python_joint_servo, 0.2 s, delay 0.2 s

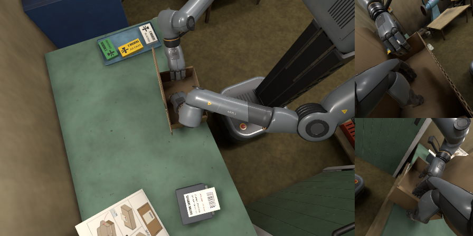R joints 23 36 -32 95 68 -69 -48, 535 -133 858, 0 -3 -100, 19 98 -2, 30, tips 17 24 123, 26 70 125, 6 71 125, -15 70 121. L joints 42 23 -49 68 77 -60 -56, 576 13 819, 0 0 -100, -3 100 0, 50, tips 17 -13 124, 27 -80 125, 6 -80 125, -16 -81 121. Torso joints 743. Base. Camera 698 296 1657, -10 -28 -96, -93 36 -1
right.servo_j([0.401, 0.632, -0.563, 1.655, 1.188, -1.201, -0.831])
right.gripper.move(0.030)
right.move_thumb(0.017, 0.024, 0.123)
right.move_index(0.026, 0.070, 0.125)
right.move_middle(0.006, 0.071, 0.125)
right.move_ring(-0.015, 0.070, 0.121)
left.servo_j([0.741, 0.393, -0.861, 1.193, 1.343, -1.045, -0.981])
left.gripper.move(0.050)
left.move_thumb(0.017, -0.013, 0.124)
left.move_index(0.027, -0.080, 0.125)
left.move_middle(0.006, -0.080, 0.125)
left.move_ring(-0.016, -0.081, 0.121)
torso.move(0.743)
base.move(0.000, 0.000, 0.000)

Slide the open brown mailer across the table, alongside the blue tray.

right.servo_j([0.413, 0.692, -0.482, 1.730, 1.292, -1.300, -0.791])
right.move_thumb(0.017, 0.023, 0.123)
right.move_index(0.025, 0.070, 0.125)
right.move_middle(0.006, 0.070, 0.125)
right.move_ring(-0.014, 0.070, 0.121)
left.servo_j([0.741, 0.373, -0.866, 1.138, 1.352, -1.036, -1.013])
left.gripper.move(0.049)
left.move_thumb(0.018, -0.016, 0.124)
left.move_middle(0.006, -0.081, 0.126)
torso.move(0.742)
